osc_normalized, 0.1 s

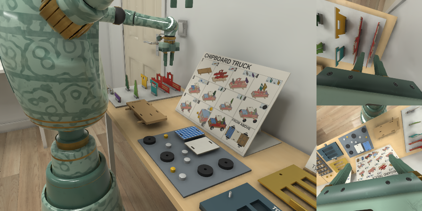R 383 -153 461, 0 0 -100, 0 100 0, 110. L 540 368 152, -2 1 -100, 98 18 -2, 28. Base. Camera 79 -873 450, 28 88 -39, 95 -31 0

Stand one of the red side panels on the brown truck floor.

[0.000, 0.000, 0.000, 0.000, 0.000, 0.000, -1.00, 0.004, 0.002, -0.025, 0.000, 0.000, 0.000, 0.50, 0.000, 0.000, 0.000]
